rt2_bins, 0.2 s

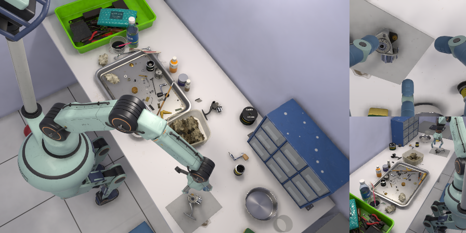R 329 -476 102, 4 1 -100, 100 7 4, 74, tips 0 -47 147, 38 22 147, -38 22 147. Camera -45 -685 1513, 30 34 -89, 83 -55 7

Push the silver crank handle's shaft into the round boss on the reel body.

0 139 160 142 129 129 122 136 128 128 127 130 129 128 126 129 128
